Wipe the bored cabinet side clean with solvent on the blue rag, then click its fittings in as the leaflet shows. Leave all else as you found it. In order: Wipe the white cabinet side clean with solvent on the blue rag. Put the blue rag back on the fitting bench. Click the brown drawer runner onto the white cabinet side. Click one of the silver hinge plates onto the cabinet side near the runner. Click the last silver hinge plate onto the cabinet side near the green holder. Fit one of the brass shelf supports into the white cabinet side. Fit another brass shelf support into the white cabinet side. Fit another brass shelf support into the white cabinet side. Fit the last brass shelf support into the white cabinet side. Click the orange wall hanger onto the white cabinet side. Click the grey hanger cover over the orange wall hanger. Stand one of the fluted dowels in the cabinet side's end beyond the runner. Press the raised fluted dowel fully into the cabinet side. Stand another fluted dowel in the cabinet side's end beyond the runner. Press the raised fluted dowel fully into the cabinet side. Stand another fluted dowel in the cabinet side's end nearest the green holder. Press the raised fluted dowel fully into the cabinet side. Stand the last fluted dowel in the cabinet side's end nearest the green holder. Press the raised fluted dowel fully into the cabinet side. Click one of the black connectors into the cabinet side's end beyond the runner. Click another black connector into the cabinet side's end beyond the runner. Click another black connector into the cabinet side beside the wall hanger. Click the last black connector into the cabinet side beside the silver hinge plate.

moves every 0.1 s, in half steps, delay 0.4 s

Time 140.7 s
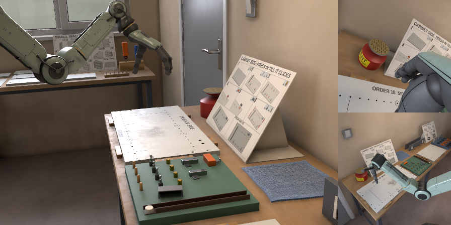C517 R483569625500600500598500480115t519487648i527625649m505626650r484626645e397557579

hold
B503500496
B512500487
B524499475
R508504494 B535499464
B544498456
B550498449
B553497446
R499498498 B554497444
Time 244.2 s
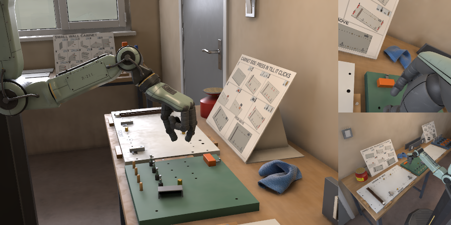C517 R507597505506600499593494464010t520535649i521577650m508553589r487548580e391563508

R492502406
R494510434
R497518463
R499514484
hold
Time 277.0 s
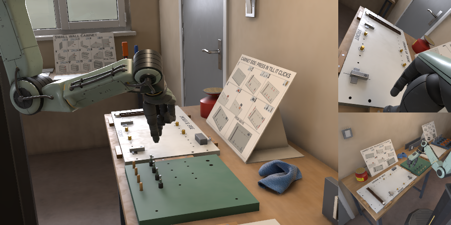C517 R489597512502600507522493597009t520535649i521576650m508552590r487549579e408561503

R484514484i499505501
Rr500500502
R499502498
hold
hold
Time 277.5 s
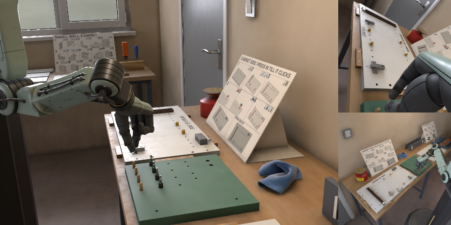C517 R474599498503600508538492592000t520542648i522570649m508552589r487548579e393563507

hold
R500522500
R497544499
R497548499
R497542499
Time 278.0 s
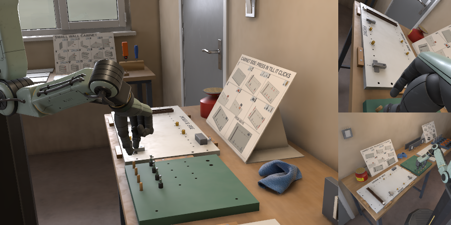C517 R474600498502600507538493592007t520537649i521574650m508552590r487548580e393563507

R500526500
R500508500
hold
hold
R500502500t500504499i500499500
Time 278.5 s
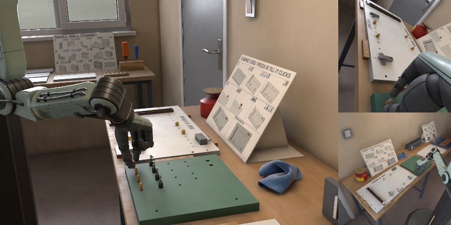C517 R473610498502600507538493592007t520537649i521574650m508552590r487548580e392563507

Rt500507499i501496500
Rt500506500
Rt500504500i500496500
Rt500503500i500496500
Rt500504500i500496500
Rt499500500i500499500
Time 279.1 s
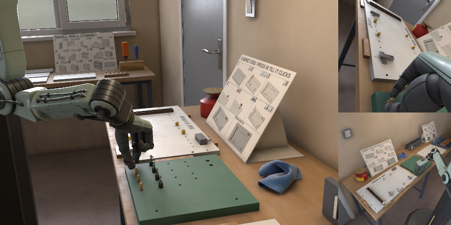C517 R473611498502600507538493592001t520542648i522572650m508552590r487548580e392563508

Rt500503499i500497499m500500499r500500499
Rt501507497i501493497m500500496r500500497
Rt501510497i501491497r500500496
Rt501509497m501500496r500500496
Rt501509497i501492497m501500496r500500496
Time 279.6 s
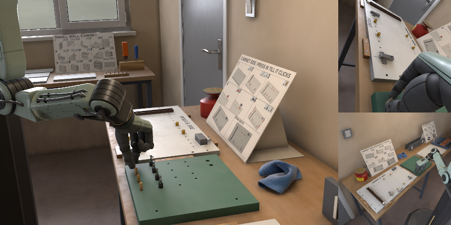C517 R473611498502600507538493592000t519544649i521569650m508552590r487548580e392563508

Rm500500496r500500497
R500490500m500500496r500500497
R500476500m500500496r500501497
R500454500
R500438507m500500496r500501497
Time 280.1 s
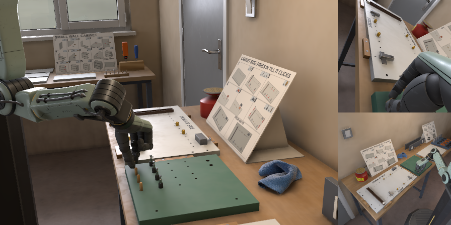C517 R473611498502600507538493592000t520546648i522568650m508552584r487548574e392563508

R504440538500502500500
R509454574500504500500
R511474594501504502500m500501498r500502498
R511492601503504501500
R512500603502504499500
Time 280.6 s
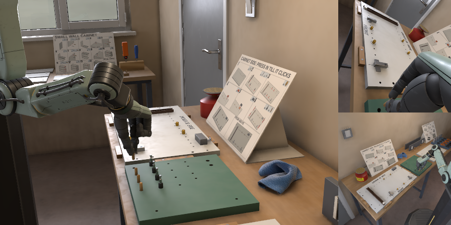C517 R473600500503600506538493592000t520546648i522568649m508553578r487549570e392563507

R510500604503506498500
R510500604503506498500
R510500604503504498500
R510500604503504498500
R510500604503506498500
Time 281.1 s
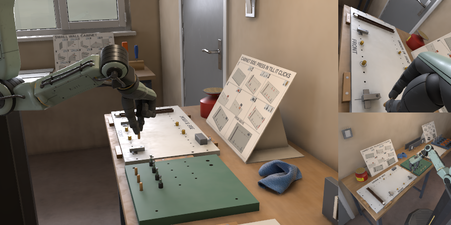C517 R476595526502600505542494591000t520546648i522568650m508554576r487551567e386563509

R510500604502506499500
R510500604502506499500
R512500603503504498500
R510502604503504498500
R511500606504504499500
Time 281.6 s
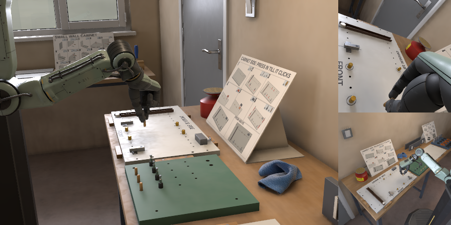C517 R479595555503600505547494588000t520546648i522568650m508554576r487551567e386562507

R511500606503504501500
R512500603502506499500
R512500603503506498500
R510500604502504499500
R510500604502504499500
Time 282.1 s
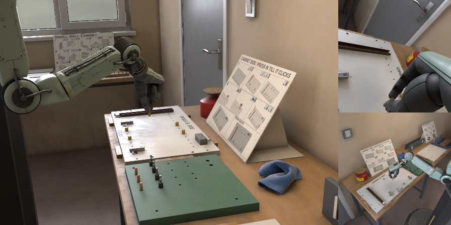C517 R481595584503600506551494586000t520546648i522568649m508554576r487551567e396563510

R510500604502506499500
R510500604502506499500
R511500606
R511500606502504499500
R510500604502506499500
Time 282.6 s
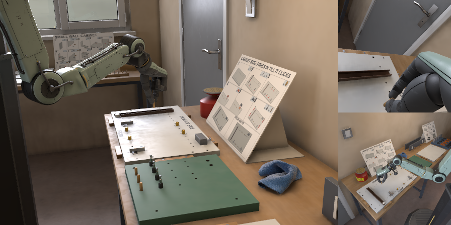C517 R484595613503600506555494583000t520546648i522568649m508554576r487551567e408560523

R509502603502506499500
R509516595
R508532584503504498500
R505546554
R502550521
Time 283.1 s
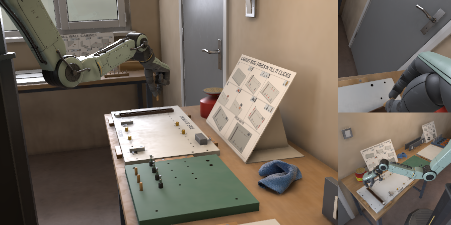C517 R487595642503600505559494581000t520546648i522568649m508554576r487551567e418553542

R499534503
hold
hold
hold
R498508501
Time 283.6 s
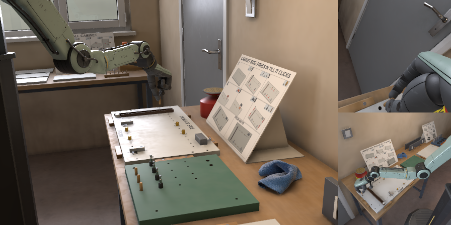C517 R488605657504600506561493579000t520546648i522568649m508554576r487551567e423545556

R498516501
R497514499
R497508499
R500506500
R500506500
